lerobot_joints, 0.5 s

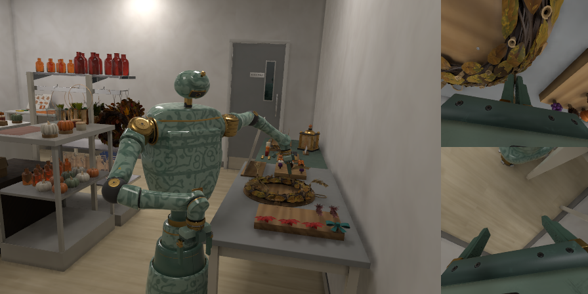R joints 54 39 -71 100 91 -104 89, 433 -194 29, 0 0 -100, 0 100 0, 110. L joints 85 120 -124 62 138 -49 -11, 21 804 91, 16 20 -97, -75 66 1, 6. Torso joints 374. Base. Camera 1323 -789 683, -77 60 -22, 61 79 4
{"right_j1.pos": 54.1, "right_j2.pos": 39.5, "right_j3.pos": -71.3, "right_j4.pos": 100.1, "right_j5.pos": 90.7, "right_j6.pos": -104.3, "right_j7.pos": 89.2, "right_grip.pos": 100, "left_j1.pos": 85.1, "left_j2.pos": 119.8, "left_j3.pos": -124.1, "left_j4.pos": 62.1, "left_j5.pos": 138.2, "left_j6.pos": -49.0, "left_j7.pos": -11.1, "left_grip.pos": 5, "t1.pos": 374.2, "forward.pos": 0.0, "left.pos": 0.0, "turn_left.pos": 0.0}

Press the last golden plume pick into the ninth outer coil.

{"right_j1.pos": 54.1, "right_j2.pos": 39.4, "right_j3.pos": -71.4, "right_j4.pos": 100.1, "right_j5.pos": 90.7, "right_j6.pos": -104.4, "right_j7.pos": 89.2, "right_grip.pos": 100, "left_j1.pos": 88.4, "left_j2.pos": 118.8, "left_j3.pos": -127.8, "left_j4.pos": 60.3, "left_j5.pos": 138.5, "left_j6.pos": -48.0, "left_j7.pos": -12.4, "left_grip.pos": 5, "t1.pos": 374.2, "forward.pos": -0.1, "left.pos": 0.1, "turn_left.pos": 0.0}
